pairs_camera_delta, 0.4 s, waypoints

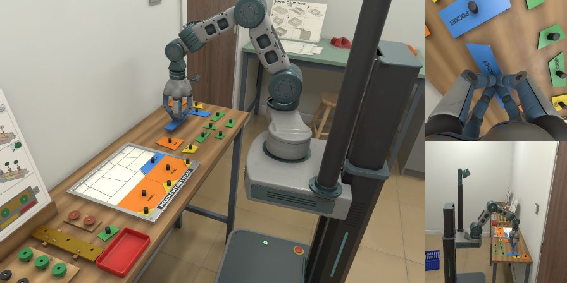R -135 -100 1284, -4 85 52, -4 52 -85, 6, tips 0 -13 156, 12 0 157, 0 13 157, -13 0 157. Base. Camera 634, 3 -85 -53

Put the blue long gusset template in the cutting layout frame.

position x=-22 y=+18 z=-77 rotation rx=+0.0 ry=+0.0 rz=-0.1 grip=-6 thumb thumb_x=+0 thumb_y=+13 thumb_z=-7 index index_x=-22 index_y=+0 index_z=-14 middle middle_x=+0 middle_y=-21 middle_z=-13 ring ring_x=+22 ring_y=+0 ring_z=-13 | base forward=+0 left=+0 turn_left=+0.0
